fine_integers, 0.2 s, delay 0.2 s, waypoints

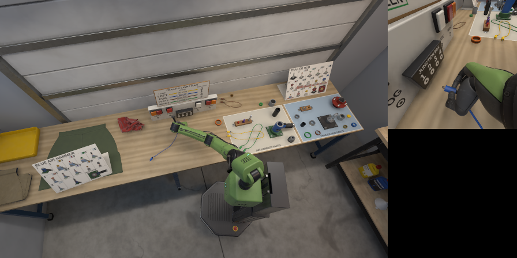R 479 -575 51, 40 -39 -83, -90 -32 -29, 2, tips 19 34 106, 18 57 108, 7 45 63, -10 43 56. Base. Camera 308 261 1600, 3 -46 -89, -100 -6 0
47885,-57507,5078,23318,-17857,8999,231,1896,3385,10595,1839,5719,10796,664,4514,6294,-1010,4296,5588,0,0,0

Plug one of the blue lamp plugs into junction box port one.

47996,-59303,3478,22887,-18837,8309,0,1932,4238,10146,2042,4773,10248,664,4514,6194,-1009,4303,5577,3,-1,-1
